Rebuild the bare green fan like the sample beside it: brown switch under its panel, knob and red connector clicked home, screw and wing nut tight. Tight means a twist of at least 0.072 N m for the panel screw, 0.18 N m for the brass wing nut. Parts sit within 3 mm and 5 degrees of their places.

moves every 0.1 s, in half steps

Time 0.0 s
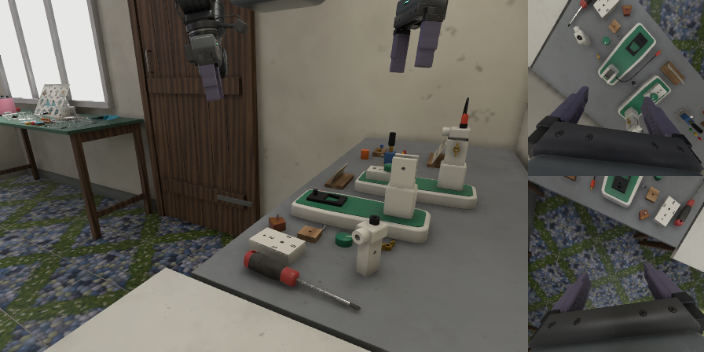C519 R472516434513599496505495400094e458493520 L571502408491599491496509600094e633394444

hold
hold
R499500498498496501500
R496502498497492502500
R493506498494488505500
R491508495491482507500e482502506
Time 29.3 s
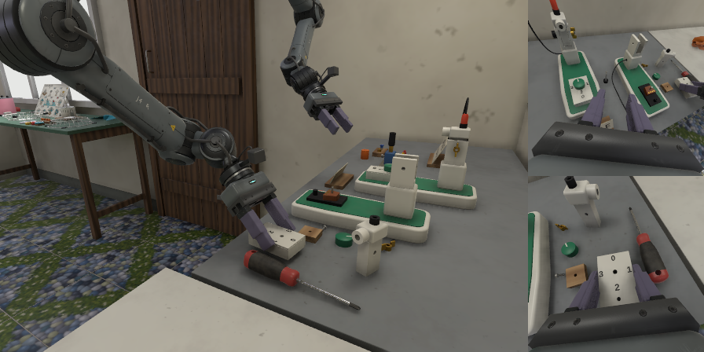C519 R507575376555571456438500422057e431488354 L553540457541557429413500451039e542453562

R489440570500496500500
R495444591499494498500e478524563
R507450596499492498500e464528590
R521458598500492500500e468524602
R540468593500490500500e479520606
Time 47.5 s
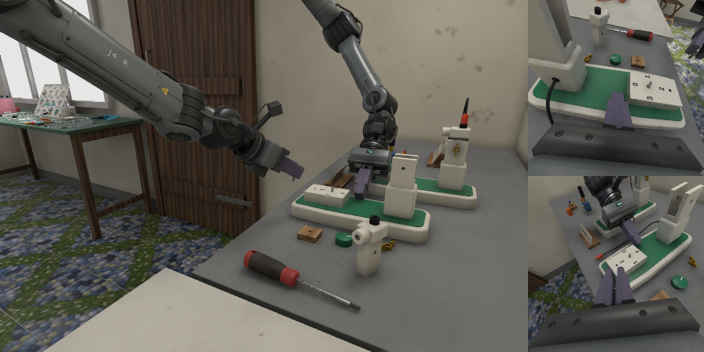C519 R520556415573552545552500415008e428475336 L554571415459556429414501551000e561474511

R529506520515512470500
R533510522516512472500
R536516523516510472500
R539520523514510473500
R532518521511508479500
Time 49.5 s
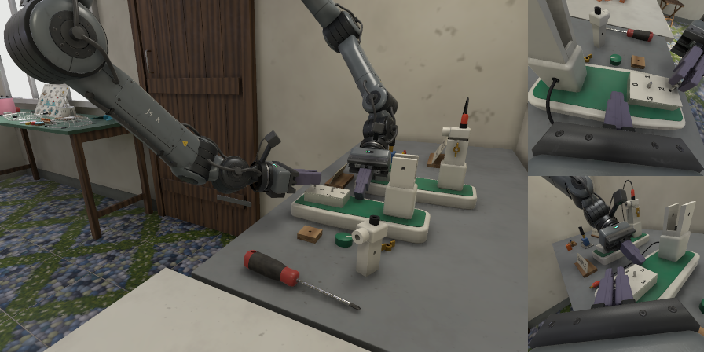C519 R531562422589518541542501409008e432491359 L554571415459556429414501551000e561474511

R498510501 L498506504
R500510500
R500512500 L498508504
R500500500
hold
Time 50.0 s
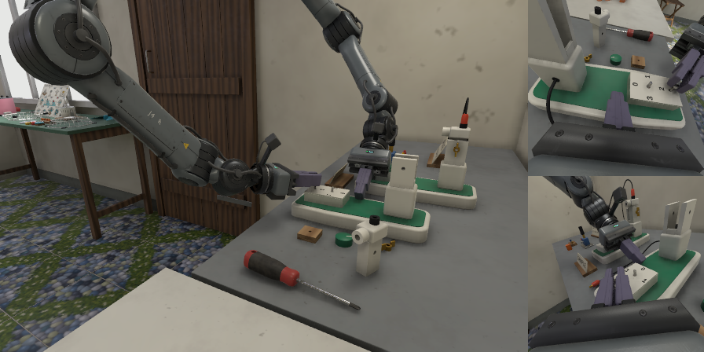C519 R531562422589517541542501409008e433491360 L554572415459556429414501551000e561474511

hold
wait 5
R497502500
L498506504
R497502500
hold
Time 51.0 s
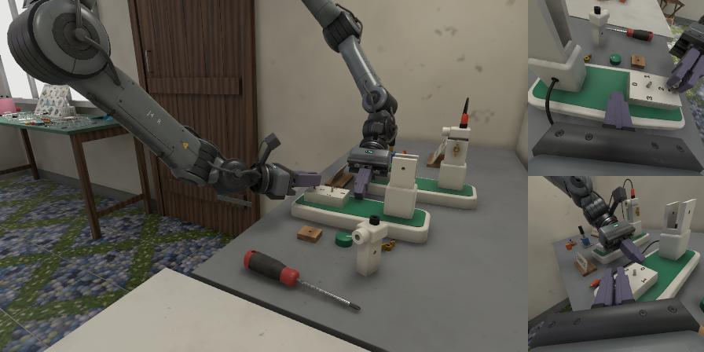C519 R531563422589517541542500409008e433491360 L554572415459557429414501551000e561474512

R497502502
R498502504
R500502503
hold
R501502502
R502502499
hold
R499502496
R498502497
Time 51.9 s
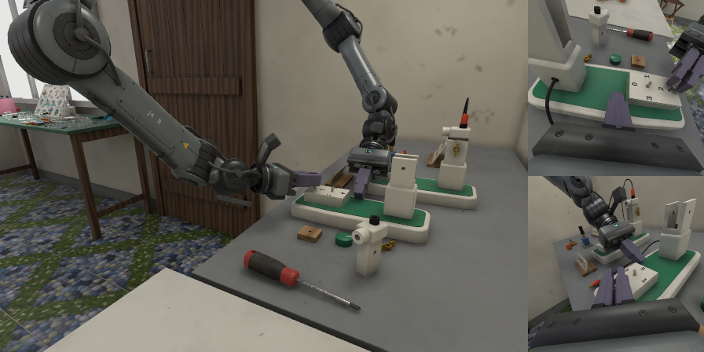C519 R531563422589517541542501409008e433491360 L554572415459557429414501551000e561473512

R496502498
R496502501
hold
R497502502
R498504504
R500506503
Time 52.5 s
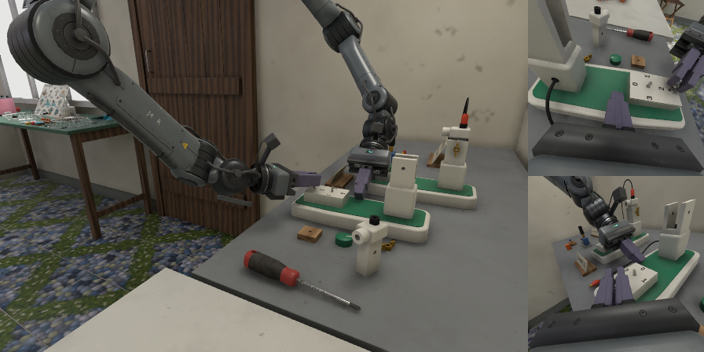C519 R531563422590517541542500409008e433491360 L554572415459557429414501551000e561473511

R500508503
R500512500
R498500501
hold
hold
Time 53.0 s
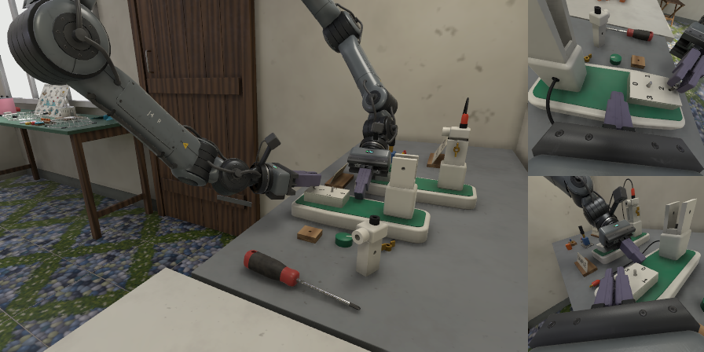C519 R531562422589518541542501409008e433491360 L554572415459557429414501551000e561474512

hold
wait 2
R499502498
R499504496
hold
R498504497500500503500
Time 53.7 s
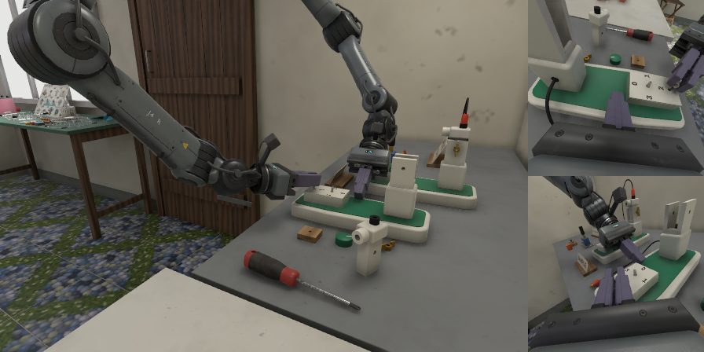C519 R531562422589517542542501409008e433491360 L554572415459557429414501550000e561473512

R497504500
R497504502
R500504503
R502504503
R504504502
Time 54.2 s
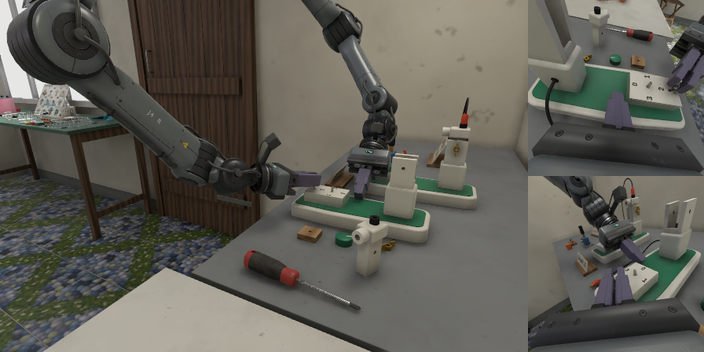C519 R531563422589518542542501409008e433491360 L554572415459557429414501551000e561473511

R503504498
R501502494
R499502493
R496502495 L500508503
R493502498
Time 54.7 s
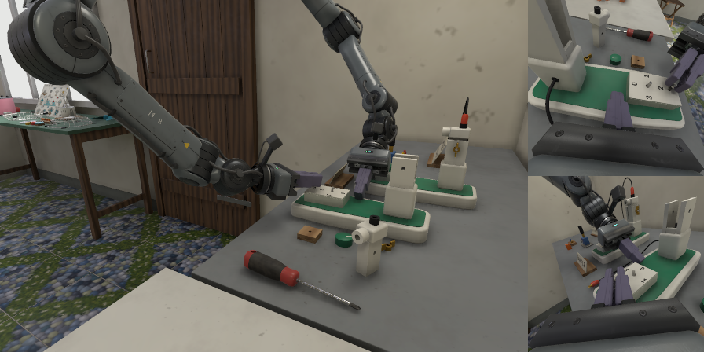C519 R532563422589518542542501409008e433491359 L554572415459557429414501551000e561474511

R492502499
R490502500
R492502503
R494502505
R497504505
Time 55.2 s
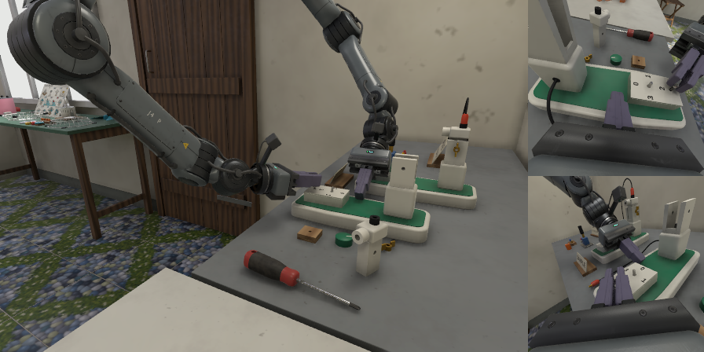C519 R531563422589518541542501409008e433491360 L555572415459556429414501551000e561474511

R497506502
R497508500
R497508500 L497506505
R498512501
R497516502 L498508504
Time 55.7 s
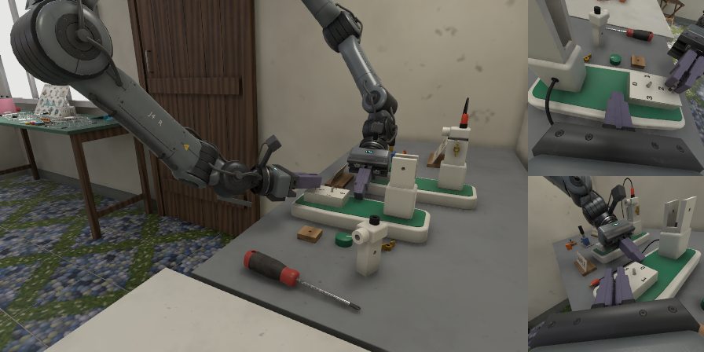C519 R532563422589517542542501409008e433491361 L554572415459557429414501551000e561473511

R497500500498500501500
hold
hold
hold
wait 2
R496500501501500502500
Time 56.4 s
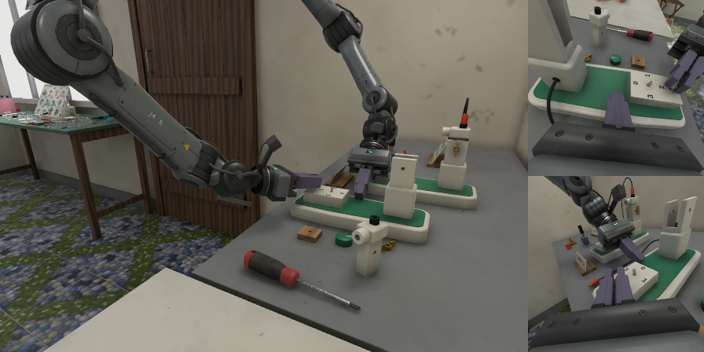C519 R532563422589518541542501409008e433491360 L554572415459556429414501551000e561474511

R496498501
R494496499
R492498499
R489502499498500501500 L498506504
R492506499
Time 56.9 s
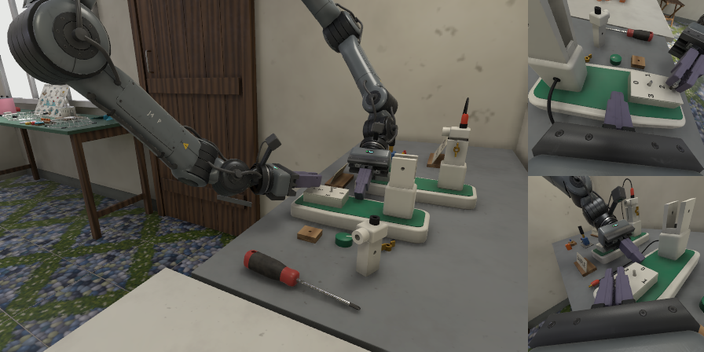C519 R531563422589518541542501409008e433491360 L554571415459557429414501551000e561474511

R492512499
R492516499
R497498500500500500500
hold
hold
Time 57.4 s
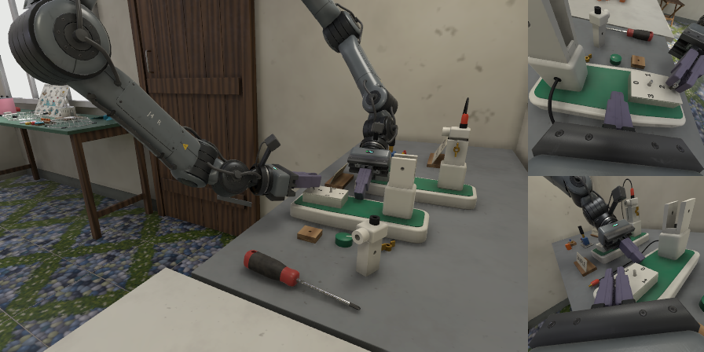C519 R531563422589517541542501409008e433491360 L554572415459557429414501551000e561473511

hold
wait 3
R497502500
R494504499
R493504498 L498506504
R493504501
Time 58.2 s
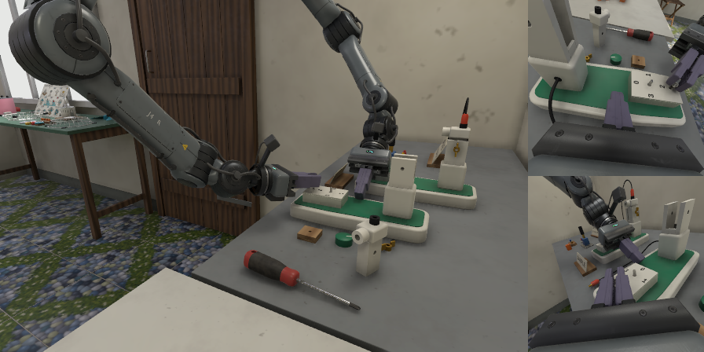C519 R531563422590517541542500409008e433491360 L554572415459557429414501551000e561473511

hold
R494504502
hold
R497504502
hold
R497502500
R496502498
R495500497
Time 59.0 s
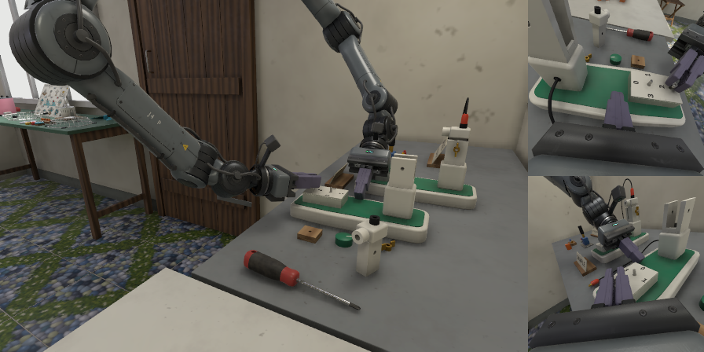C519 R531563422589517541542501409008e433491360 L554572415459557429414501551000e561473512

hold
R493500498
R493502501
hold
R494502505
hold
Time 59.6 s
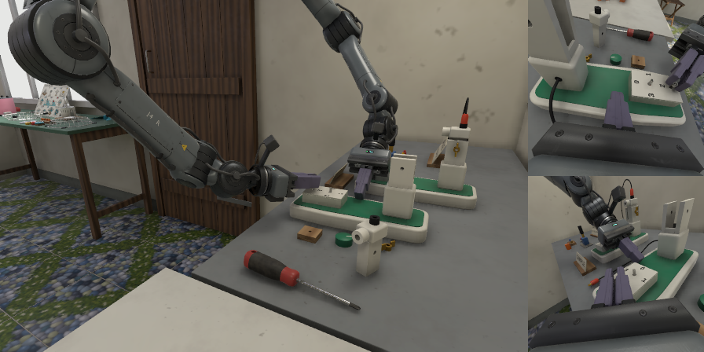C519 R531563421590517541541500409008e432491360 L554572415459557429414501551000e561473511

R495504504
R497508502
R497510502
R497514502
hold
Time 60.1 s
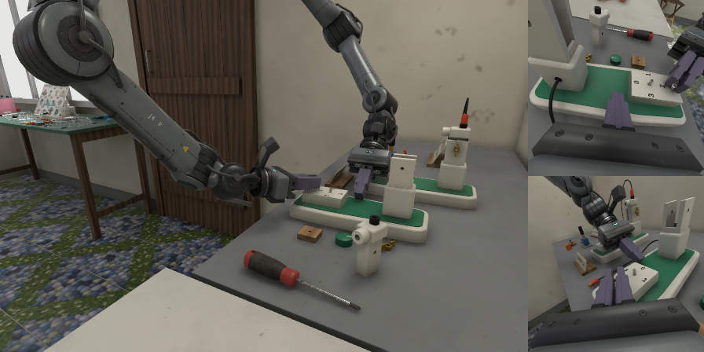C519 R531564422590516541542500409008e433492362 L554572415459557429414501551000e561473511

R496500501500500503500
hold
R494498499
hold
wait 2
R494502499
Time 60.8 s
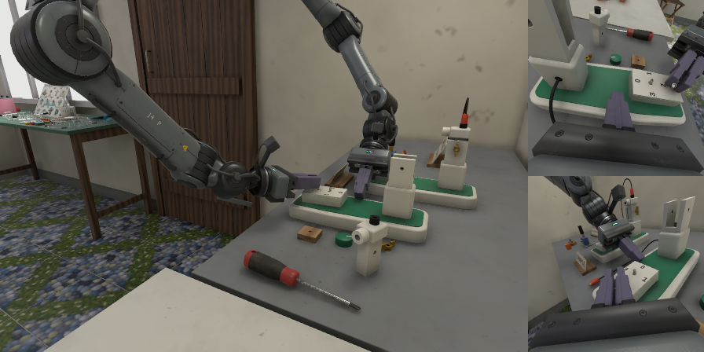C519 R531564422590517541542501409008e433491361 L554572415459557429414501551000e561473512

R490502497
R489504496 L498508504
R489504499
hold
R495502504
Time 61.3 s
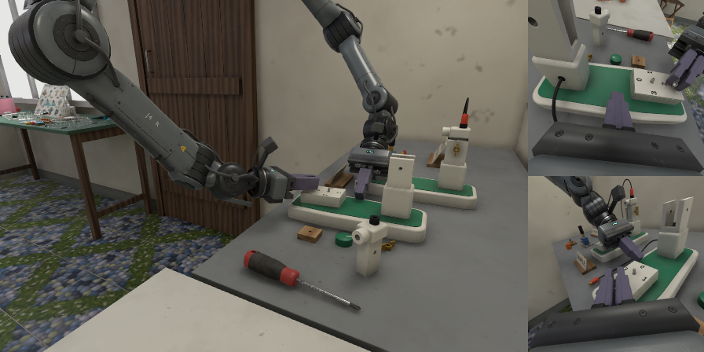C519 R530564421590517541542500409008e432491361 L555572415459556429414501551000e561473511

R497502505
R499502506
R501502504
R501502502
R500502497
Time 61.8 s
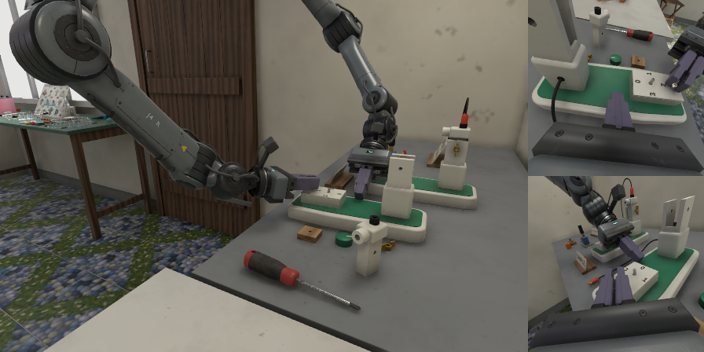C519 R530564421590517541542501409008e433491361 L554572415459556429414501551000e561474511

R499500496
R496500495 L498508504
R493500498
R492500499
R490502500
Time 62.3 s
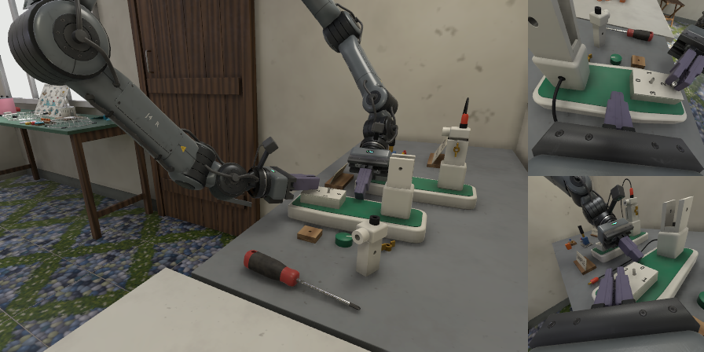C519 R530564421590517541542501409008e432491360 L555571415459557429414501551000e561474511

R492502503
R495502507
hold
R497502505
R497504502
R497508502
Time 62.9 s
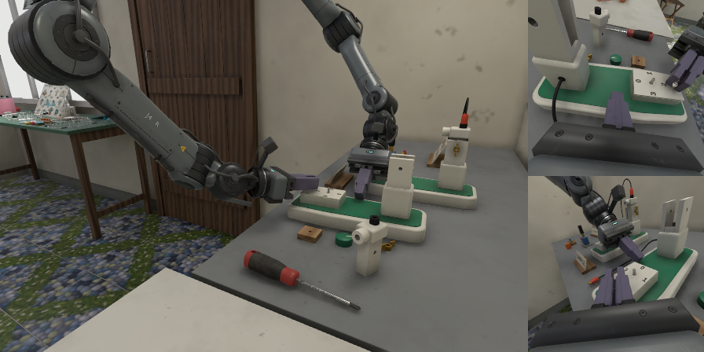C519 R530564421590517541542500409008e432491361 L554572415459556429414501551000e561474511

R497510502
hold
hold
R498500501500500500500
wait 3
R498500501500500500510
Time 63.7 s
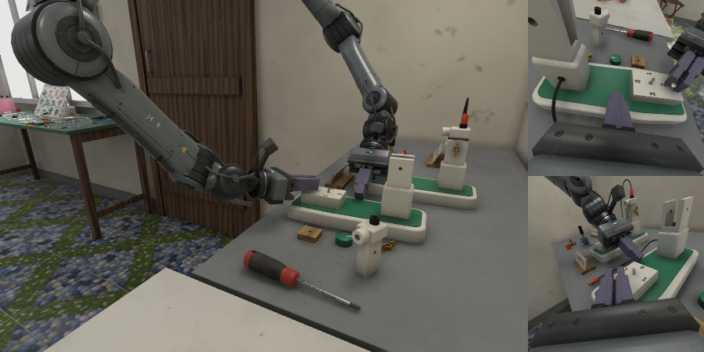C519 R530564421590516541542500409008e433492361 L554571415459556429414501551000e561474511

R498500501500500500509
hold
hold
R494500499 L495504504503498500500
R481496492500500503500 L488496502504494499500
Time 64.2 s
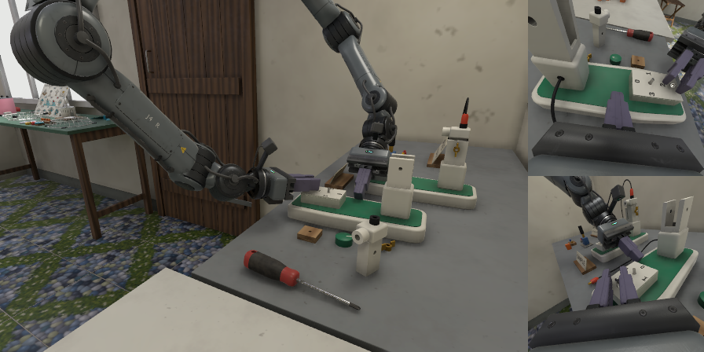C519 R529564421590516541542500409017e432491361 L554571415459557429413500550000e561474512

R463486486 L482490499504492499500
R448462480500504503500 L485496497
R442438475500508503505 L496510498
R442424475500512500500 L502516499
R443418476500514500508 L500516500
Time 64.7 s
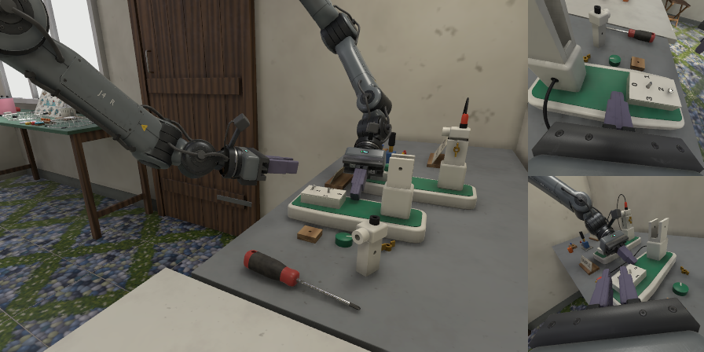C519 R515550415592519535535501406023e419483350 L552572414462557428412500547000e560474514

R444414478498514501500
R443414476498514501504
R441420470501518502500
R439424464501522502506
R438428454500526503500
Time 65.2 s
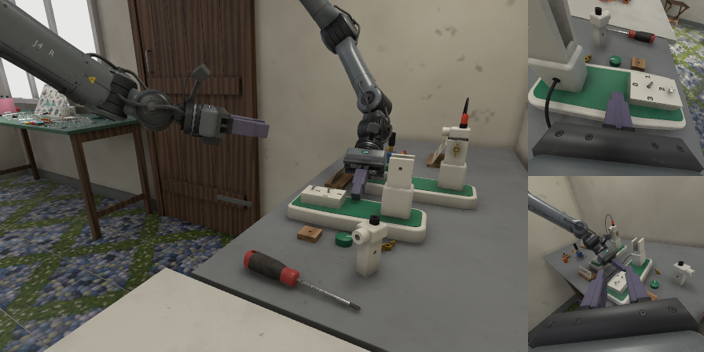C519 R499527406596522519519501402035e403469341 L552572414461557427412500547000e560474513

R438436444498530504507
R442454439498534504500
R448476434501536504506
R459498433501538504500
R471520431499538506504
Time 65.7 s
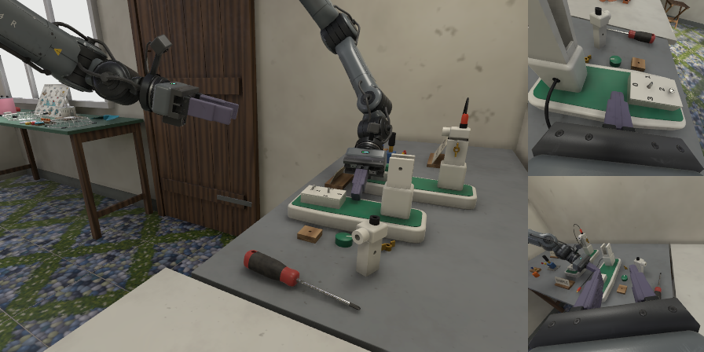C519 R486520388596527488487501401052e393460341 L552572414461557427412501547000e560474513

R485546433501538504500
R497566431501536504500e487534554
R504582438501534504500
R509590444501530504500
R522594454501524504500
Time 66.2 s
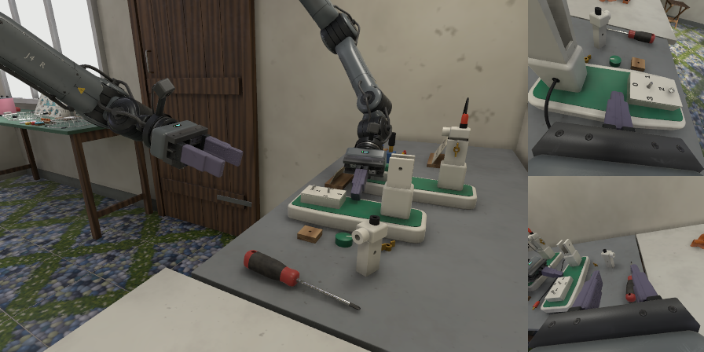C519 R487540371586530460457501409052e392470354 L552572414461557427412500547000e560474513

R529596462501518504500 L495516507
R529596469502516503500
R529594472502514503500
R529588475501514504500
R525580477501512504500
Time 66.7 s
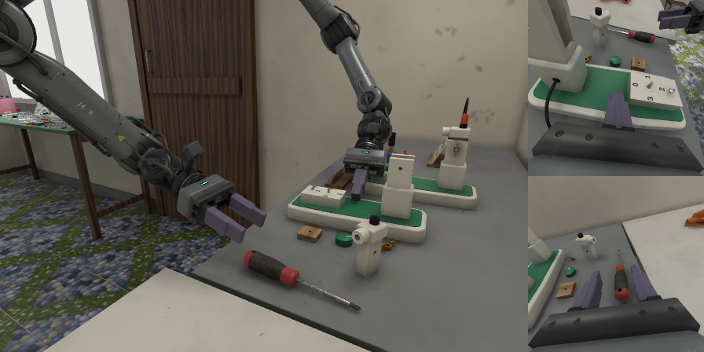C519 R496566363579532448445501417052e404485369 L552572414461557427412501547000e560474513

R518558484502508503500
R508536491501504502500
R499516496
hold
hold
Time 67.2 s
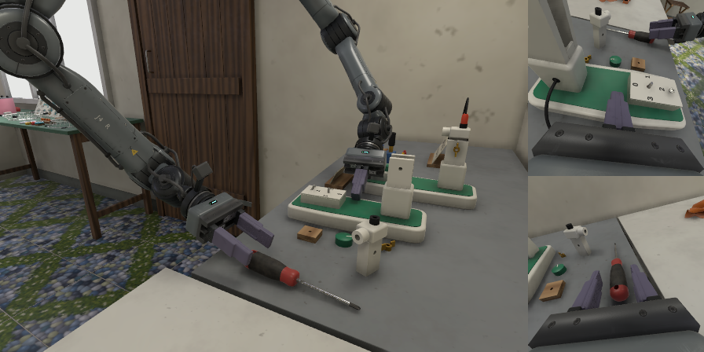C519 R498572361578533446443501418052e410489374 L552572414461556427412501547000e560475513

hold
R498500501
hold
R497500502
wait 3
R502480506500496500500
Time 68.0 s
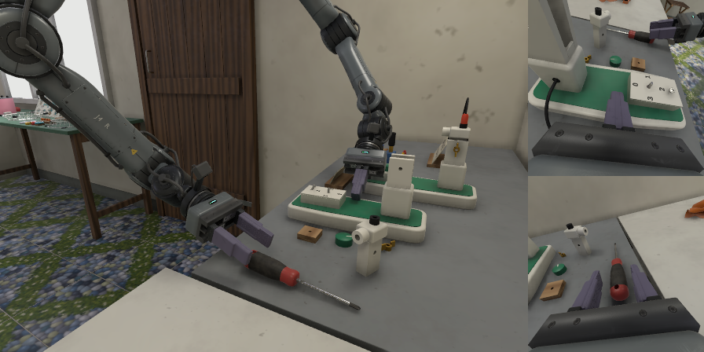C519 R498572361578533446443501418052e409489374 L552572414461556427412501547000e560475513

R506456513500490500497
R511430520500482500500
R514412527500476500500
R516404530500472500500
R518402532500472500494
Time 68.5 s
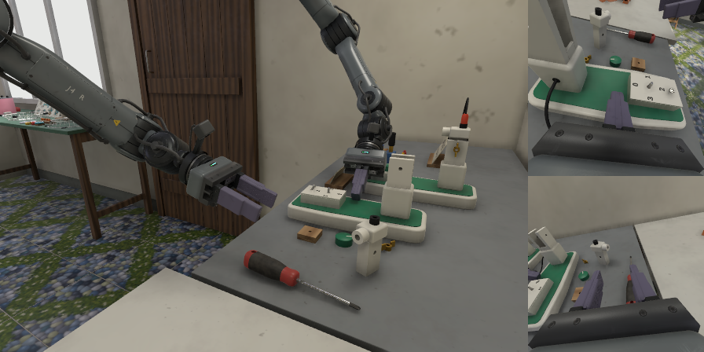C519 R501555366584534458455501411049e401479358 L552572414461556427412501547000e560475513

R520404535500470500500
R522408541499466498497e496446427
R522420541499464498500
R522432541500464500497
R522444544500464500500
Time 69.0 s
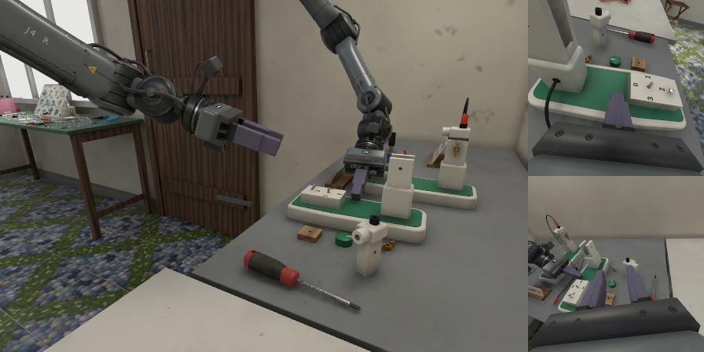C519 R507529378593534489488500401037e400465340 L552572414461556427412501547000e560474513

R519452544501462502497
R519460544501462504500
R519468541499464506496
R520474545499466508500
R520482548497468512495
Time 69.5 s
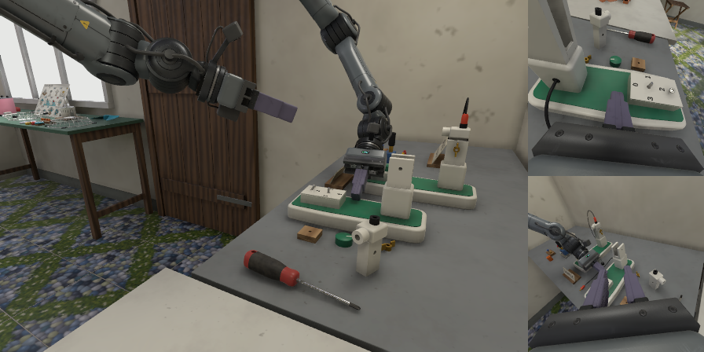C519 R513519390590539520522500402030e404456329 L552572414461556427412501547000e560474513

R529496559496474518500
R539512571495482522497
R542538576493490521500
R536562568492496519500
R529580556494500518500
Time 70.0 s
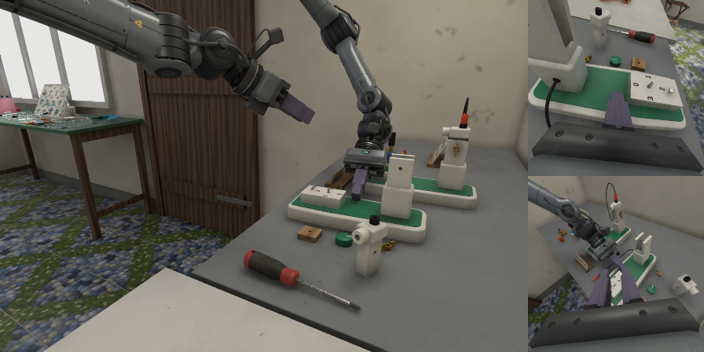C519 R522523406579554530535500407022e416469334 L552572414462557427412501547000e560474513

R523590545494500515500
R519596536496500511500
R514598530497500510500
R511594527497500510500
R511584524496500508500
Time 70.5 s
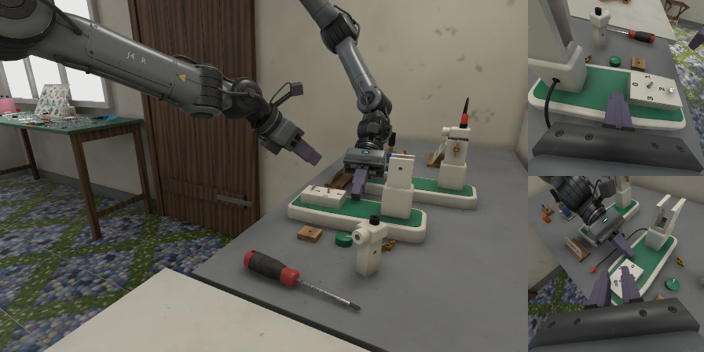C519 R529551418571565527536500407022e426483348 L552572414461556427412501547000e560474513

R508562517
R503538510498500504500
R500518503500500503500
hold
R497500500
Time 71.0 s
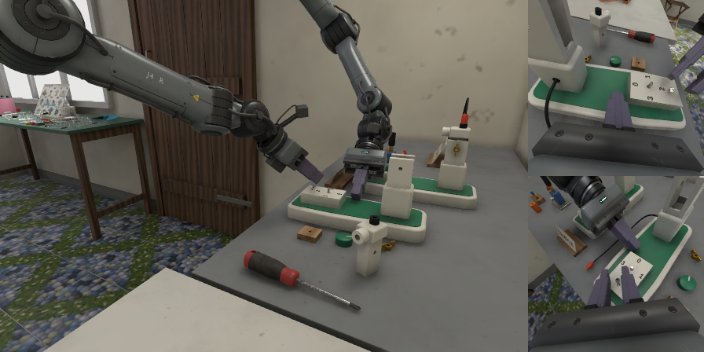C519 R530561421569567526536500407022e429487353 L552572414461556427412501547000e560474513

hold
R498502501500500500497
R500512503
R501520504
R502520503
R502514503
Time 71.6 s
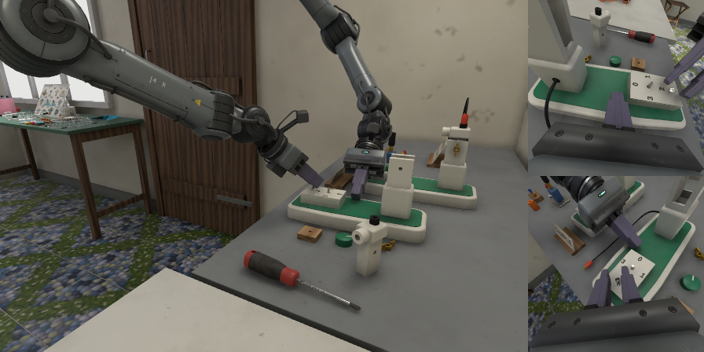C519 R531564421570567526536500407019e430488354 L552572414461556427412501547000e560474513

hold
R498504501
R497502500501502502481
hold
R497500500500500500500
